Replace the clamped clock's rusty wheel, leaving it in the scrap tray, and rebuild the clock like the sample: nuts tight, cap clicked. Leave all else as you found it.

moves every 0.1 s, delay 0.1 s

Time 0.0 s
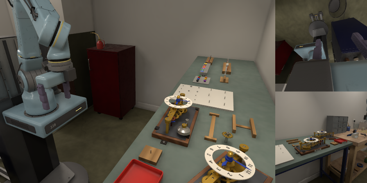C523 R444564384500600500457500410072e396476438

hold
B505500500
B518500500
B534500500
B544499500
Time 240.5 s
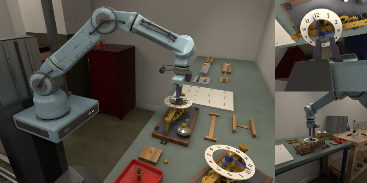C523 R548583430500600500456499410021e472507441

R487507458
R485508454
R484508452
R484508452
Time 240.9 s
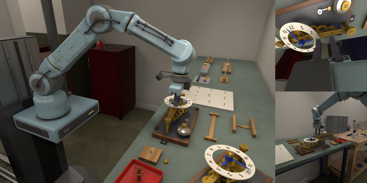C523 R542586412500600500456500410021e469505432

R484509452
R485512454
R485517454
R487522457
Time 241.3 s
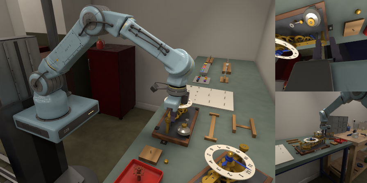C523 R535591392500600500456500410021e467506422

R487528459
R488530461
R488529464
R490526468
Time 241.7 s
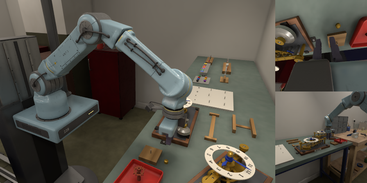C523 R530603374500600500456500410021e467512411

R493518478
R496511487
R498504495
hold
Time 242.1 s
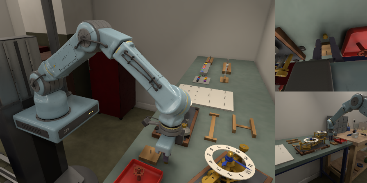C523 R527610366500600500456500410021e467518404

hold
R500500500
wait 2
R500507500
R499513499
R499512498
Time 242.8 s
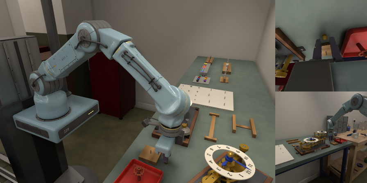C523 R527611366500600500455500410021e468518404

R498507497
hold
hold
R500500500500500500479
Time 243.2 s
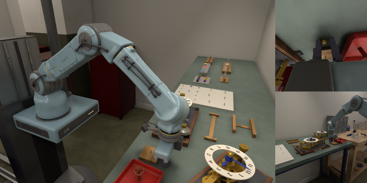C523 R526614365500600500455500410021e468520402

hold
hold
hold
hold
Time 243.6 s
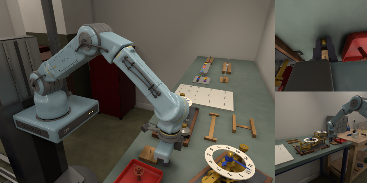C523 R526614365500600500455500410013e468520402

hold
hold
hold
R500493501
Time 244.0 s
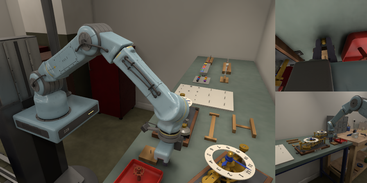C523 R526614365500600500455500410013e468520402

R500484501
R500476500
R501473501
R503472509
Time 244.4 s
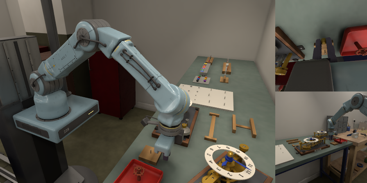C523 R527607365500600500455500410013e467517403

R506474520
R511477533
R515480542
R515482546
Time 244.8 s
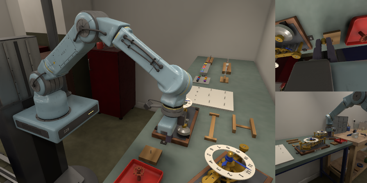C523 R530596375500600500455500410013e465511410

R515483548
R516485549
R517489550
R517491549
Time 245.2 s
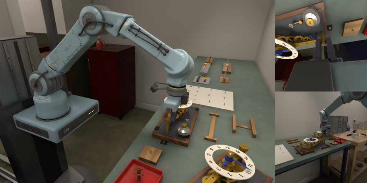C523 R537589396500600500455499410013e467506422

R517491549
R516491549
R516491550501500500500
R515492546
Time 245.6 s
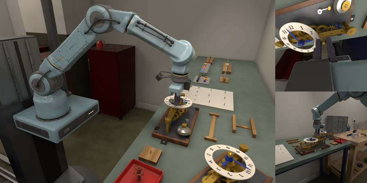C523 R544585418500600500455500410013e469505433

R513494540
R509500526
R504505513
R502505504
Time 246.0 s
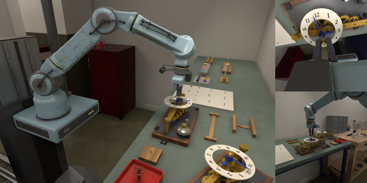C523 R549584432500600500455500410013e472507441

hold
hold
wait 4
R500501500
R500503500
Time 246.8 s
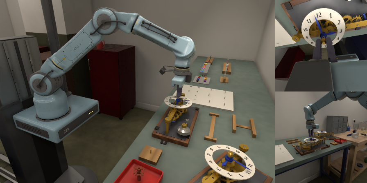C523 R549585433500600500455500410013e472508441

R500506501
R500506501
R499506500
R499505500
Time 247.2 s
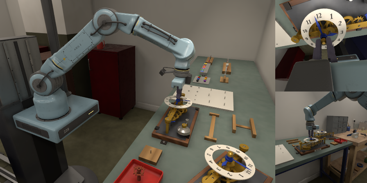C523 R549587433500600500455500410013e473508441

R500503500500500500500
R500500500
hold
hold
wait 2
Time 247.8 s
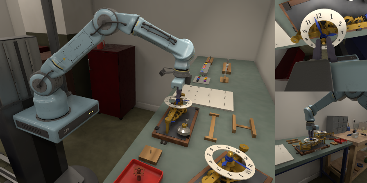C523 R549587433500600500455500410013e473508441

hold
R500500500500500500510
R500500500500500500507
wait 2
R500497501
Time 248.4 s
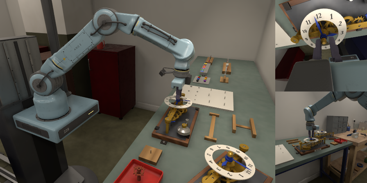C523 R549587433500600500455500410020e473508441

R501492502
R500490499
R497492494
R495497491
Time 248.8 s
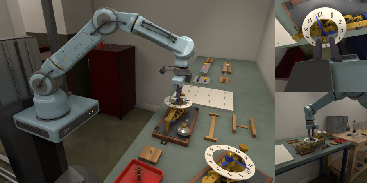C523 R549585433500600500456500410020e472507441

R496503493
R499507497
R500509499
R500511500
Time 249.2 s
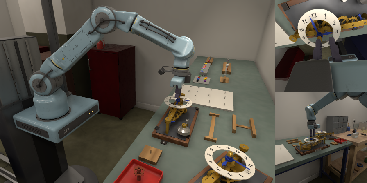C523 R548585430500600500456500410020e471506440

R500514500
R500516500
hold
hold
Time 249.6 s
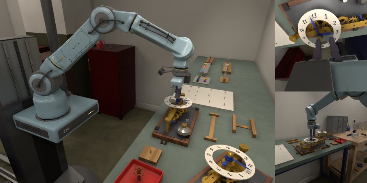C523 R548585430501600500456501410020e471506440

R500507500
R500498500
R499486501
R497473504499500500540
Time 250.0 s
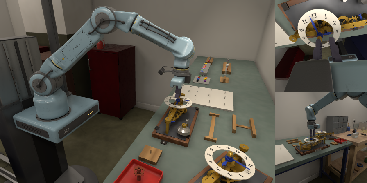C523 R548584430500600500455500410020e471506440

R491469513
R485472523500500500500
R480475529
R479477531
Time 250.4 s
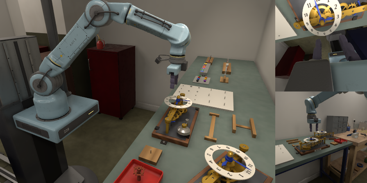C523 R543572437500600500455500410051e466500443

R483483525
R489490516
R495495508
hold
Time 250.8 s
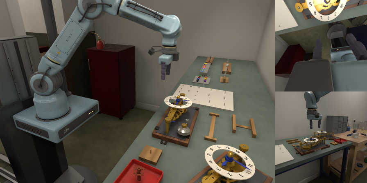C523 R536565447500600500455500410060e458493448

hold
hold
hold
R505504496
R511509492
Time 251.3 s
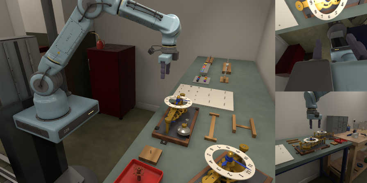C523 R536565447500600500456500410060e457493449

R519516486
R525522481500500500480
R530525478
R531525477
